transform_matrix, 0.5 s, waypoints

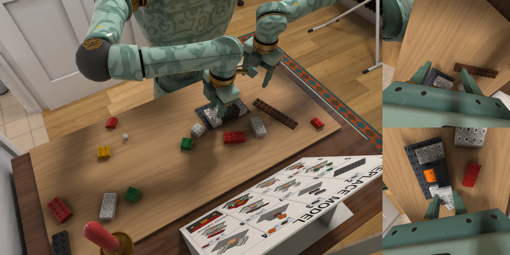R 482 -140 867, 0 -1 -100, 100 0 0, 30. L 428 40 869, 0 0 -100, 95 30 0, 71. Base. Camera 868 -443 1470, -50 28 -82, 48 88 0
right matrix: 0.005 1.000 0.000 0.482 1.000 -0.005 -0.010 -0.140 -0.010 0.000 -1.000 0.867; gripper: 0.030
left matrix: -0.304 0.953 0.004 0.428 0.953 0.304 -0.002 0.040 -0.003 0.003 -1.000 0.869; gripper: 0.071
base: 0.000 0.000 0.000

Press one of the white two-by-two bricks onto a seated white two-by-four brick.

right matrix: 0.006 1.000 0.002 0.482 1.000 -0.006 -0.009 -0.141 -0.009 0.002 -1.000 0.854; gripper: 0.000
left matrix: -0.305 0.952 0.004 0.428 0.952 0.305 -0.003 0.040 -0.004 0.003 -1.000 0.869
